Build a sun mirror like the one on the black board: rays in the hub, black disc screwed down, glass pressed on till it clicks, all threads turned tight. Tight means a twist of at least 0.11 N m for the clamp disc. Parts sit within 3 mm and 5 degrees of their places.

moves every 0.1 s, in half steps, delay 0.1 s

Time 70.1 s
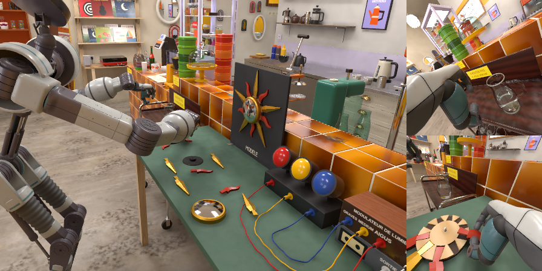C522 R475673659465590526547493588010t525536633i526577636m509555579e445611514 L414641747520593531458537417018t524469633i525415635m509446593e280630693

Rm500500502
hold
Rm500500502
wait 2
R500504500498498502500
R500506498496496501500
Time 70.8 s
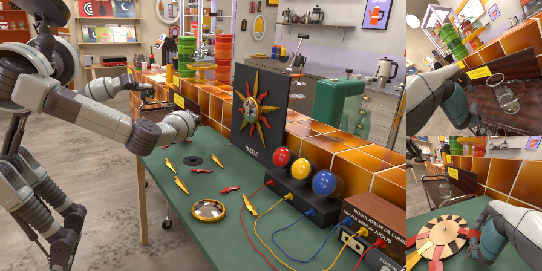C522 R475674659464590525546493589010t525536633i526577636m509555581e445611515 L414641746520593531458537417018t524469633i525415635m509446593e280630693

R500508498496492501500
R502510498496492501500
R500514500
R500516498498498502500
R498512500
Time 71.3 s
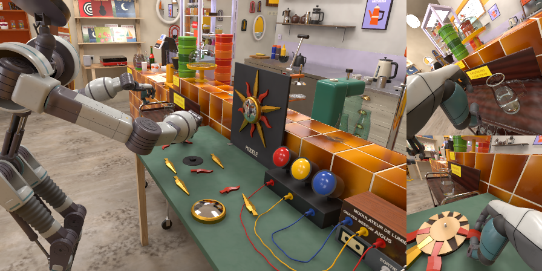C522 R475676658462590521542497591010t525536633i526577636m509555581e444611518 L414642747520593531458537417018t524469633i525415635m509446593e280630693

R498506502
hold
R500504500
hold
hold
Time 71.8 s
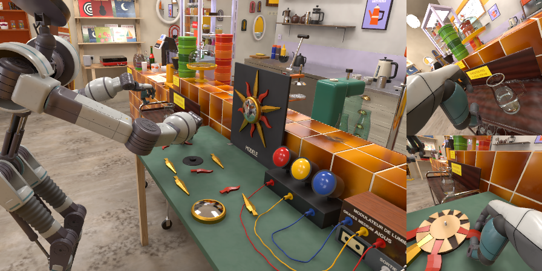C522 R475678658461590520541497591010t525536633i526577636m509555581e444612519 L414641746520593531458537417018t524469633i525415635m509446593e280630693

hold
R500500500t500501499i500498499
Rt499500500i500499500
Rt500499500i500501500
hold
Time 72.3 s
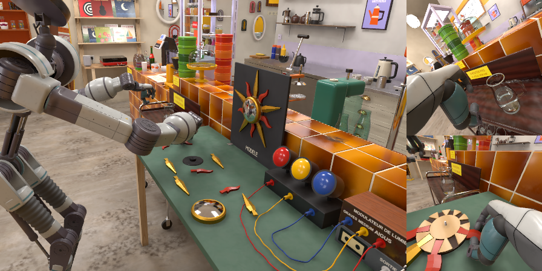C522 R475678658461590520541497591010t525535633i526577636m509555581e444612519 L414641746520593531458537417018t524469633i525415635m509446593e280630693

Rt500498500i500501500
Ri500502500
Rt500494500i499506500m500500501
Ri499508499m500499506
Rt499497500i499505499m500499508
Rt500501500m500499508
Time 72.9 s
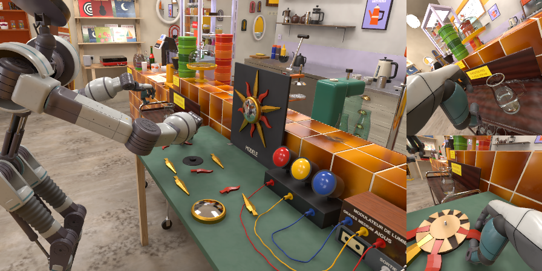C522 R475678658461590520541497591020t525529633i525585636m509555585e444612519 L414641746520593531458537417018t524469633i525415635m509446593e280630693

Rt499502500m500500506
Rt500502500
R500492500
R500478500m500500501e509482495
R503460492498498498500
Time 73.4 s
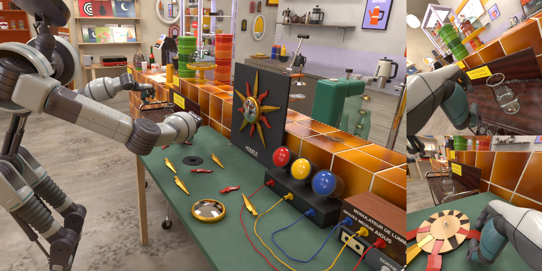C522 R475677658461590520541497591018t524531633i525585635m509554592e444612519 L414642746520593531458537417018t524469633i525415635m509446593e280630693

R507444477499496494500
R514446451496492487500
R522460422492488481500e523460428
R528476403491484475500e519462416
R529482395493484475500e511466411
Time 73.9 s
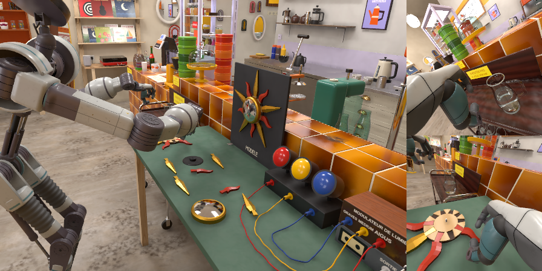C522 R479666646471595514535497594018t524531633i525585635m509554593e449603508 L414642747520593531458537417018t524469633i525415635m509446593e280630693

R529482395493482475500e505468410
R529484395493482473500e501470411
R527490395493482473500e497476411
R527492393493484473500e491478410
R527498393495484473500e485482409
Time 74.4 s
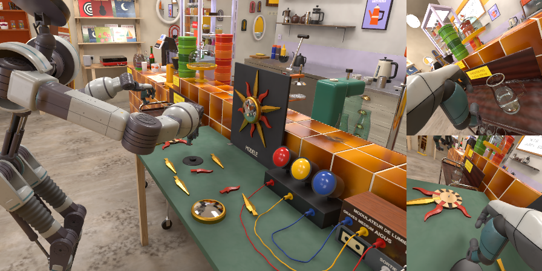C522 R487662618494600507519495598018t524531633i525585635m509554593e450595484 L414642747520593531458537417018t524469633i525415635m509446593e280629693

R529498393497482473500e481482411
R529504393497482473500e475486410
R529508393498484471500e469492411
R527512395499484472500e464494413
R527514395501484472500e460496414
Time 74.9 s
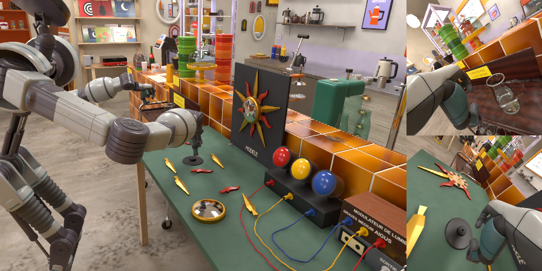C522 R496663589520598506502494600018t524531633i525585635m509554593e444592460 L414641746520593531458537417018t524469633i525415635m509446593e280630693

R527516399501484474500e460498420
R525514408501486478500e460500433
R519512428500488482500e466500447
R514506449501492488500e476498465
R508506469501496492500
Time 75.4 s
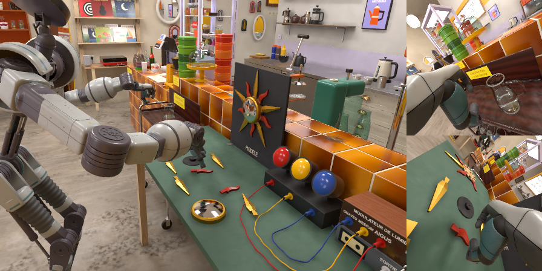C522 R503665566539592511488493599018t524531633i525585635m509554593e434591440 L414641746520593531458537417018t524469633i525415635m509446593e280630693

R506504483500498496500
R503504490500498498500
hold
hold
hold
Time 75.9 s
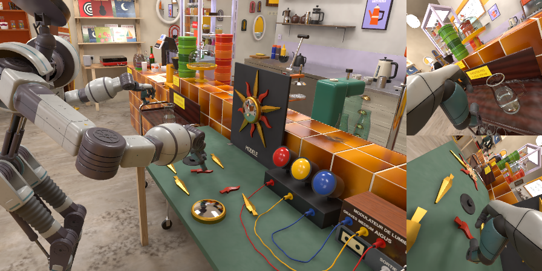C522 R504666563541590512486493599018t524531633i525585635m509554593e431591437 L414641746520593531458537417018t524469633i525415635m509446593e280630693

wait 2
R497508512500498500500
R493518523498496500500
R490534535498492500500
R489542537500492500500
R491544527500494500500
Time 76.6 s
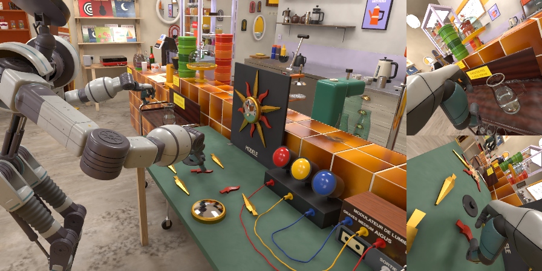C522 R503671568540590513482494598018t524531633i525585635m509554593e433594440 L414641746520593531458537417018t524469633i525415635m509446593e280630693

R497536510
R500522500
R500514498
hold
hold
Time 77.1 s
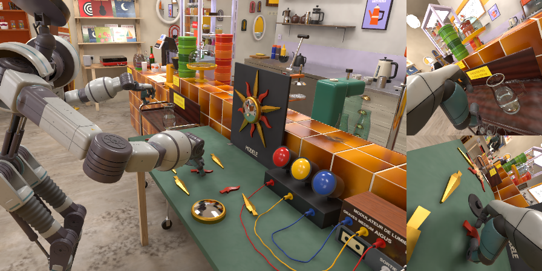C522 R502678570540590514480494598017t524532633i525585635m509554593e433598444 L414641746520593531458537417018t524469633i525415635m509446593e281629693

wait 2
Rt500501501i500498500
R500506502t501504501i501495500
hold
Ri501495500
Rt501502500i501495500
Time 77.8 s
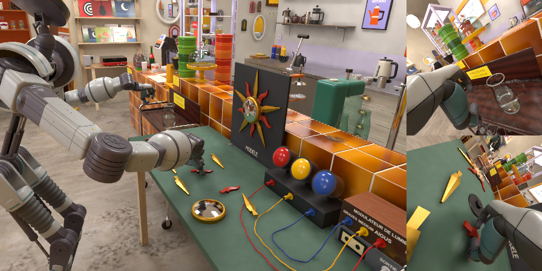C522 R502678571540590514480494598013t523534633i526581635m509554593e433598444 L414641746520593531458537417018t524469633i525415635m509446593e280630693

R498506500i500495500
Rt501498500i500499500
Rt501501499i500498499m500500498
Rt501504499i501496498m500499496
Rt501506499i501495498
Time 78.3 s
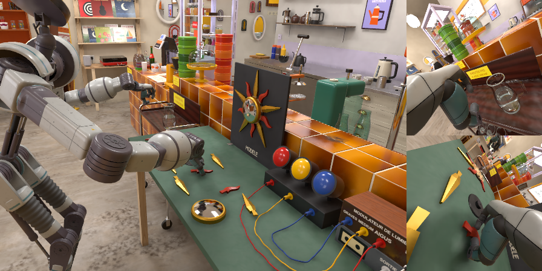C522 R502678571540590514480494598011t524535632i526578635m509554592e433598444 L414642747520593531458537417018t524469633i525415635m509446593e280630693

R500502498t501506499i501494498m500500496
R500490500i501493498m500500496e502488496
R500474502t502506498m500500496e505480495
R496450514500498500500t501506498i500495499m500500496e508476499
R490440529500496500500t501504499i500497500m500500496e515476508
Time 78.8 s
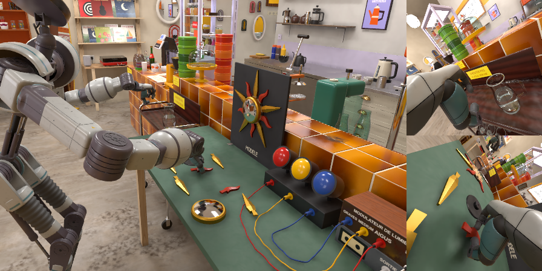C522 R502674571540590514480494598009t524536633i527576635m509554585e434596444 L415641746520593531458537417018t524469633i525415635m509446593e280630693

R482452562500492500500t500503499i500498500e526484531
R477474590500486500500m500501498e535498557
R473486605500484500500e537506573
R473488607500484500500e535506579
R473488607500484500500e534506583
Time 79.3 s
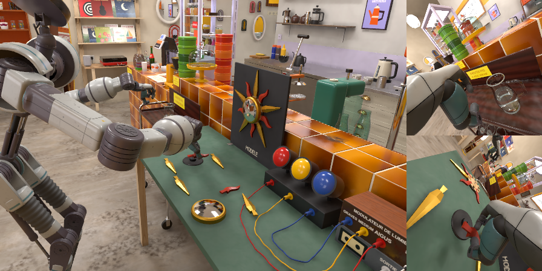C522 R496665591539590518470494595010t524536634i526577636m509555581e441594454 L414642747520593531458537417018t524469633i525415635m509446593e280630693

R471490607500484500500e532508587
R471494607500484500500e527510588
R471494607500484500500e523508590
R471498607500484500500e521508593
R471500607500484500500e516510597
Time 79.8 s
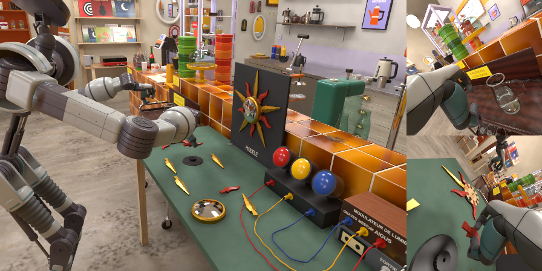C522 R489663620535591523457494590010t524536634i526577636m509555581e448595477 L414641746520593531458537417018t524469633i525415635m509446593e281629693

R473502607500484500500e510512598
R473504607502484500500e506512601
R471508607502484500500i501497498e501514603
R471510605500484500500e495514606
R471514605500484498500e488516609
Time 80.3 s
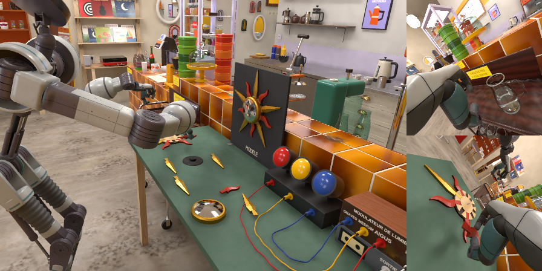C522 R481664648531591529444493582010t524536633i526577635m509555581e451598503 L414642746520593531458537417018t524469633i525415635m509446593e281629693

R473512607500484498500t501504498i501496499m500501499e484512611
R473514607500484500500t501505498m500501498e478512614
R473514605500484500500t501506497i501495498e472510615
R476514594500486498500i500494497e467506607
R478516578500488498500t501507497m500500499e466506593
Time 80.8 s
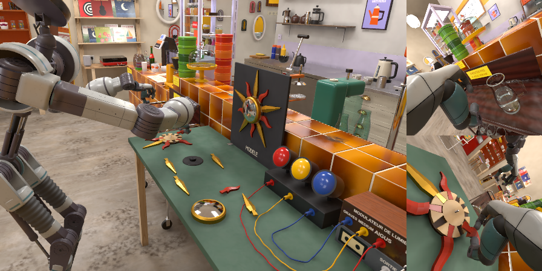C522 R473668676526591533432493573010t524536633i527577635m509556580e446602534 L414641747520593531458537417018t524469633i525415635m509446593e281630693

R488518551e472508561
R493526523t501506498i501495499e482512532
R499522506502500498500i501494498e491510511
R500514500t500504498i500496499e496508503
R500506500t500503498i500498499e500504500
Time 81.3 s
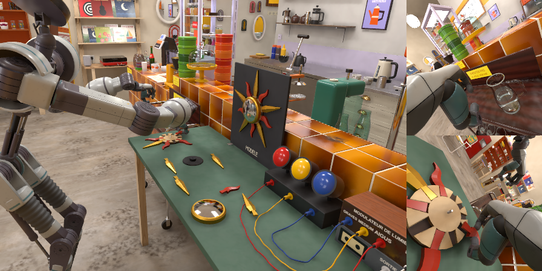C522 R470673686525590534429493570010t524536633i526577635m509556579e439604548 L414641746520593531458537417018t524469633i525415635m509446593e280629693

Rm500500501
R500500500t500503499m500500502
hold
hold
hold
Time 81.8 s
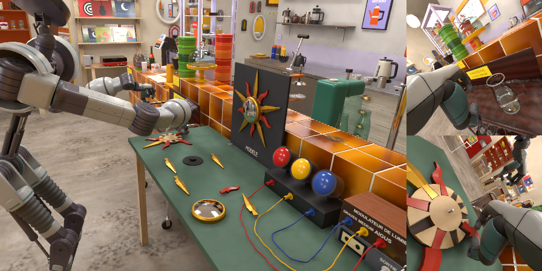C522 R471673686526590535429494570010t524536633i526578635m509556581e439605548 L414641747520593531458537417018t524469633i525415635m509446593e280630693

R500502500496502501500
R502506500494506501500
R502510500494506499500
R500516500496504500500
R500516500
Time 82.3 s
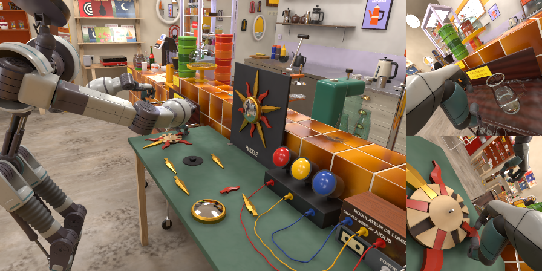C522 R471675686527591530431496572010t524536633i526578635m509556581e439604549 L414642747520593531458537417018t524469633i525415635m509446593e280630693

R500514498
R500506498
hold
hold
hold
hold
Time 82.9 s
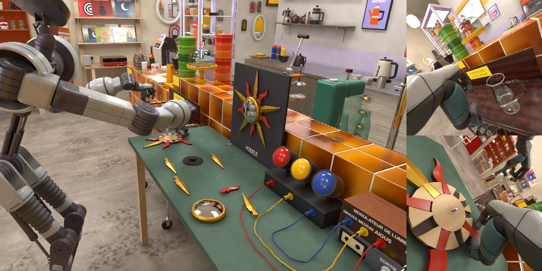C522 R471677685527592530431496572010t524536633i526578635m509556581e438605550 L414641746520593531458537417018t524469633i525415635m509446593e280630693

Rt500501499i500498499
Rt499500500i500499500
Rt500499500i500501500
hold
Rt500498500i500501500
Ri500501500
Rt500494500i499506500m500500501
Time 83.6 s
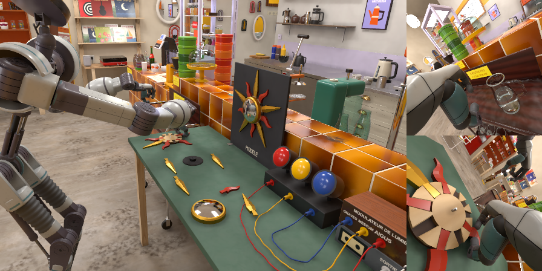C522 R471677685527592530431496572013t523534633i526579635m509556581e438605550 L414641746520593531458537417018t524469633i525415635m509446593e280630693

Ri499509499m500499506
Ri499507500m500499509
Rt501499500i500503500m500499509
Rm500500506
hold
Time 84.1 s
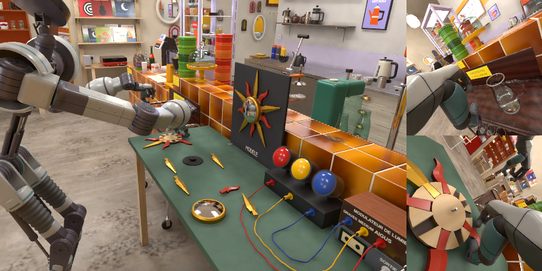C522 R471677685527592530431496572022t524529633i525587635m509554590e438605550 L414641746520593531458537417018t524469633i525415635m509446593e280630693

R500492500m500500502
R500480500
R499462494498504500500
R496446483500508500500e529468461
R497448463500516500500e540464434
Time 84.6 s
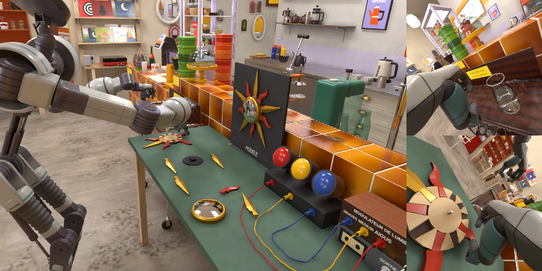C522 R471672685527592529433497574021t524529633i525587635m509554593e440603548 L414642747520593531458537417018t524469633i525415635m509446593e280630693

R495468439500528500500
R492488422502536502500
R490488420502538500500
R490488420502536500500
R488490422502536502500
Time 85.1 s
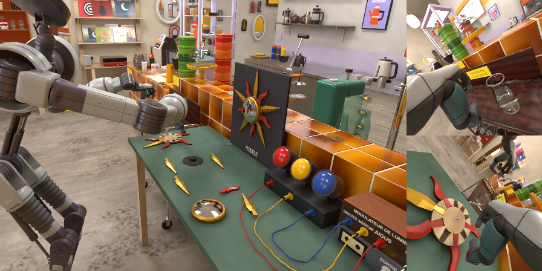C522 R469665667535591521456497590021t524529633i525587635m509554593e451594526 L415641746520593531458537417018t524469633i525415635m509446593e280630693

R490492422502538502500
R490492422500538502500e497518423
R492492420500538500500e491528426
R492492422500538500500e487536430
R492498422500538500500e482542435
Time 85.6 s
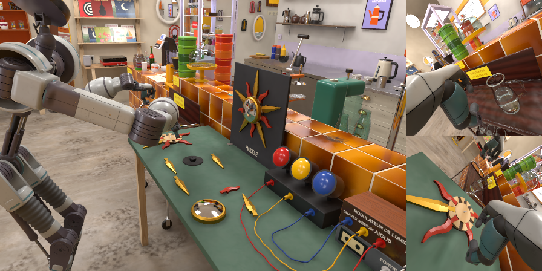C522 R467662646540591509488495599021t524529633i525587635m509554593e451597504 L414641746520593531458537417018t524469633i525415635m509446593e280629693

R494496423500538498500e479538439
R494498423500538498500e477534445
R492500420500538500500e478534449
R492502420498538500500e478532453
R492504420498538500500e477530457
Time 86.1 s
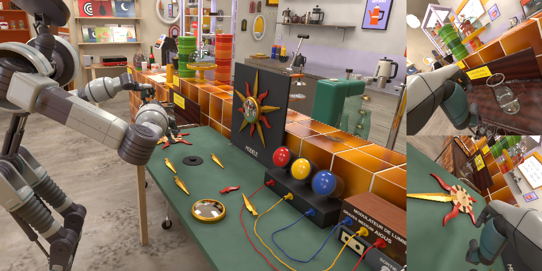C522 R465661624541591497522494597021t524529633i525587635m509554593e446607487 L414642746520593531458537417018t524469633i525415635m509446593e280629693

R494504423498538500500e477526461
R492508422498538500500e476526463
R494508423498538498500e476524465
R494510423498538498500e478524467
R494512421498540500500e478522469
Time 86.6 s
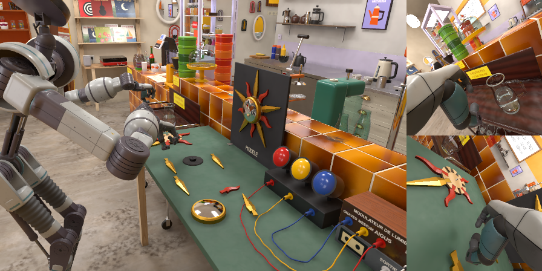C522 R463662603538591483554493584021t524529633i525587635m509554593e439614475 L414641746520593531458537417018t524469633i525415635m509446593e280629693

R492512420498540500500
R494510421496538500500
R492514422496538500500
R495512427496536500500e481514475
R496510437498530500500e485508478
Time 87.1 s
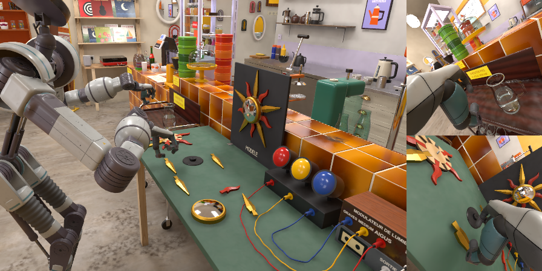C522 R461665582530591472579493561021t524529633i525587635m509554593e432620466 L414641746520593531458537417018t524469633i525415635m509446593e280630693

R496508449498524500500e488506482
R497508463496518501500
R499504478496512501500
R499502488498506500500
R499502494
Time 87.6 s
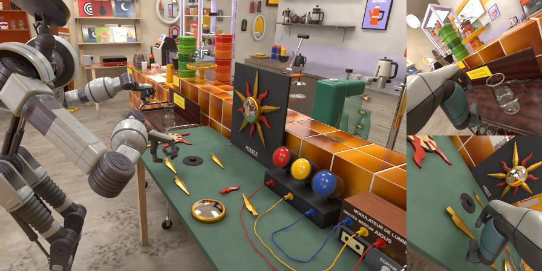C522 R460666571525591466589493546021t524529633i525587635m509554593e429622461 L414641746520593531458537417018t524469633i525415635m509446593e280630693

hold
hold
hold
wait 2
R505508511500502500500
R511520524
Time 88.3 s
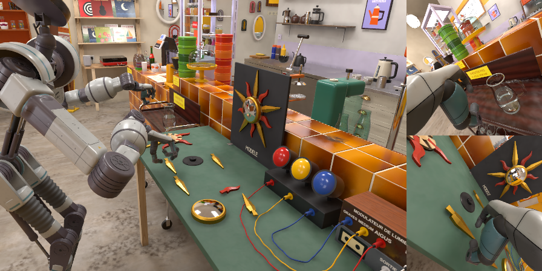C522 R460666570525591466589493546021t524529633i525587635m509554593e429622461 L414641746520593531458537417018t524469633i525415635m509446593e280630693

R516534536
R519542541
R512544530498500500500e502512529
R506538513
R502524502
